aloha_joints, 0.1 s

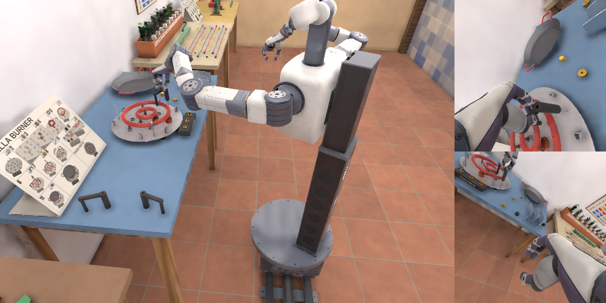R joints 94 99 -76 121 97 -69 3, 420 -410 219, 0 0 -100, 94 34 0, 34, tips 15 22 124, 24 71 125, 6 71 125, -10 40 66, -22 40 60. L joints 83 8 -71 53 38 -80 34, 763 102 149, 1 30 -95, -100 3 -1, 6, tips 15 -35 124, 24 -57 125, 7 -57 125, -10 -43 56, -22 -42 51. Torso joints 621. Base. Camera -276 1015 819, 45 -64 -63, -82 -57 -1
[1.454, 0.148, -1.238, 0.921, 0.661, -1.399, 0.591, 0.07, 0.015, -0.035, 0.124, 0.024, -0.057, 0.125, 0.007, -0.057, 0.125, -0.010, -0.043, 0.056, -0.022, -0.042, 0.051, 1.640, 1.724, -1.324, 2.111, 1.692, -1.198, 0.057, 0.36, 0.015, 0.022, 0.124, 0.024, 0.071, 0.125, 0.006, 0.071, 0.125, -0.010, 0.040, 0.066, -0.022, 0.040, 0.060, 0.621, 0.000, 0.000, 0.000]

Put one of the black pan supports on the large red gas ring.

[1.446, 0.147, -1.239, 0.922, 0.656, -1.395, 0.596, 0.00, 0.017, -0.058, 0.115, 0.022, -0.046, 0.121, 0.006, -0.045, 0.119, -0.011, -0.042, 0.056, -0.022, -0.042, 0.051, 1.640, 1.725, -1.324, 2.112, 1.693, -1.198, 0.057, 0.36, 0.015, 0.022, 0.124, 0.024, 0.072, 0.125, 0.006, 0.072, 0.125, -0.010, 0.040, 0.066, -0.022, 0.040, 0.059, 0.621, 0.000, 0.000, 0.000]
